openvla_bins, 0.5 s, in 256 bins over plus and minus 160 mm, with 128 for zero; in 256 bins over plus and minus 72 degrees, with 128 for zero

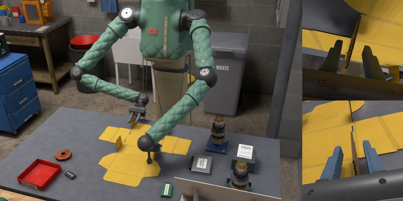R -120 140 2056, -30 70 -65, -95 -13 30, 36. L 23 287 1808, 25 31 92, -95 -13 30, 36. Base. Camera 2032, -4 -86 -51

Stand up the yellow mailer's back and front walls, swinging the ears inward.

128 128 127 128 128 128 83 129 127 127 128 128 128 83 128 128 128
